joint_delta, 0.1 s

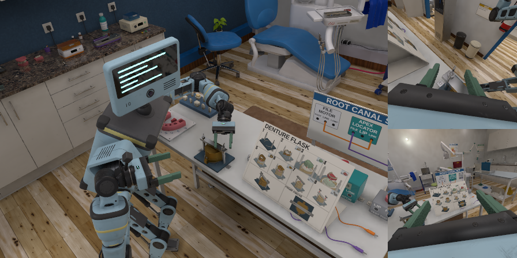R joints 49 60 59 138 -78 84 11, 326 -369 1274, 87 48 -7, 48 -86 13, 110. L joints 107 57 -85 118 -55 38 -51, 447 76 976, 0 -88 -47, -100 0 0, 60. Torso joints 390. Base. Camera 568 -1071 1969, -17 78 -61, 98 15 -9

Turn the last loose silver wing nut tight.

L509500493504488497517500 B500500500
